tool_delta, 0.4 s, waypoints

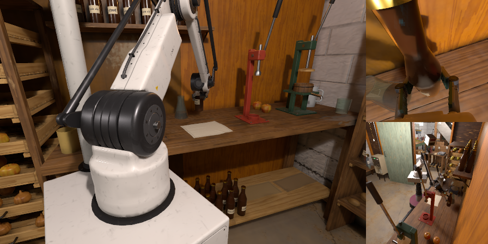R 104 252 1257, -9 58 81, 99 0 11, 57. Base. Camera 378, -1 32 95, 100 2 0

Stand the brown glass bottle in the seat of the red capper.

R449605426490500507490 B500500500
